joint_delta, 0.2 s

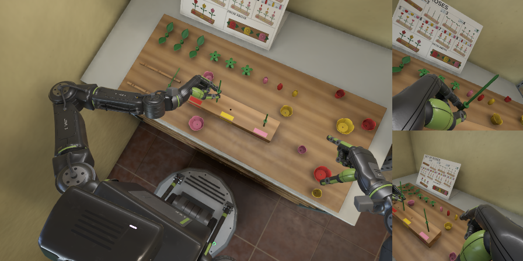R joints 83 88 -66 107 122 -62 9, 419 -318 277, -9 53 -85, 95 30 8, 72, tips 15 -12 123, 16 105 124, 6 44 74, -10 40 66, -22 39 60. L joints 63 54 -79 127 18 -47 140, 487 57 154, 26 -84 -47, -93 -35 12, 0, tips 15 -38 125, 17 -54 126, 6 -44 70, -10 -41 62, -22 -40 56. Torso joints 380. Base. Camera 231 -142 1017, 12 22 -97, 49 -86 -14

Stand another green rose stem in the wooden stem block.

R501500501499500498501499t500500500i500500500m500500500r500499500l501500500 L451454508467372556541500t501495498i501505498m500500500r500500500l501500500 B500500500
